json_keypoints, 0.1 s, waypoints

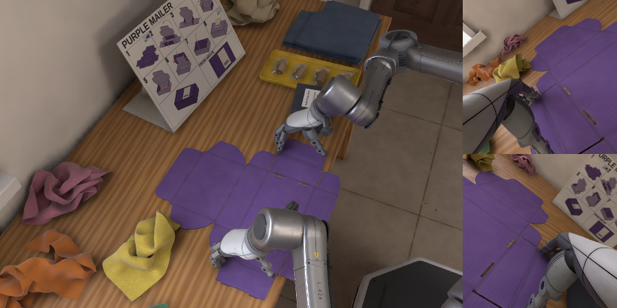R 555 -89 808, -20 1 -98, 98 -1 -20, 104, tips 9 -10 133, 25 113 135, 7 113 136, -11 113 131. L 556 283 808, -20 0 -98, -98 0 20, 104, tips 9 10 133, 25 -113 135, 7 -111 135, -11 -113 131. Base. Camera 364 771 1832, 27 -58 -77, -91 -41 -1
{"right": {"points": [578.1, -90.4, 925.9, 494.0, -89.0, 820.4, 615.3, -90.0, 796.2], "thumb": [8.7, -10.1, 133.0], "index": [24.9, 112.6, 134.8], "middle": [6.9, 113.5, 135.6], "ring": [-11.4, 113.2, 131.3]}, "left": {"points": [579.9, 282.5, 925.9, 495.4, 283.0, 820.7, 616.6, 282.3, 796.0], "thumb": [8.7, 10.1, 133.0], "index": [24.8, -112.5, 134.8], "middle": [6.8, -111.0, 135.5], "ring": [-11.4, -113.3, 131.3]}, "base": [0.0, 0.0, 0.000]}

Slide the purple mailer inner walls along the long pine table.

{"right": {"points": [545.6, -99.8, 925.7, 460.2, -99.2, 821.1, 581.2, -99.8, 795.5], "thumb": [8.8, -9.9, 133.1], "index": [24.9, 112.2, 134.9], "middle": [5.8, 109.9, 135.6], "ring": [-11.4, 113.0, 131.4]}, "left": {"points": [546.6, 272.3, 925.8, 461.5, 273.9, 821.0, 582.6, 271.4, 795.7], "thumb": [8.8, 9.9, 133.1], "index": [24.9, -112.5, 134.8], "middle": [6.2, -110.0, 136.0]}}
